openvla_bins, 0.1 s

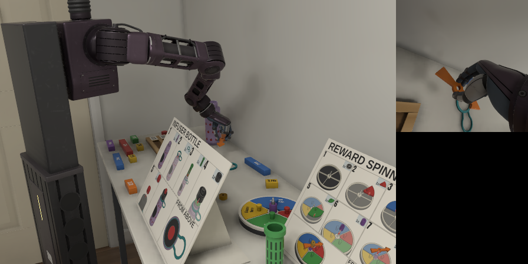R 98 22 1545, 7 94 33, 100 -5 -7, 19, tips 12 21 105, 20 53 106, 6 53 105, -8 35 50, -18 34 46. Base. Camera 596, -5 -95 -31

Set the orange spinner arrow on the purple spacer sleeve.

126 128 125 128 118 125 14 129 129 128 128 128 128 128 128 128 128 128 128 128 128 128 128 128 128
